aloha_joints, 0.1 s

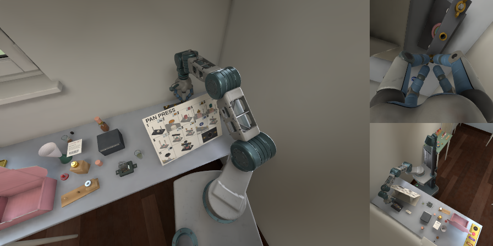R joints 39 -63 49 58 0 73 26, 650 101 940, 0 0 -100, 100 -4 0, 18, tips 0 -18 158, 18 0 158, 0 19 158, -19 0 158. Torso joints 593. Base. Head -6 54. Camera 12 156 1555, 58 -6 -81, -10 -100 0
[0.687, -1.107, 0.853, 1.011, -0.002, 1.276, 0.461, 0.11, 0.000, -0.018, 0.158, 0.018, 0.000, 0.158, 0.000, 0.019, 0.158, -0.019, 0.000, 0.158, 0.593, 0.000, 0.000, 0.000, -0.098, 0.950]

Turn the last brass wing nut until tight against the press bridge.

[0.694, -1.115, 0.859, 1.000, -0.005, 1.281, -0.006, 0.11, 0.000, -0.018, 0.158, 0.018, 0.000, 0.157, 0.000, 0.019, 0.157, -0.019, 0.000, 0.158, 0.593, 0.000, 0.000, 0.000, -0.098, 0.950]
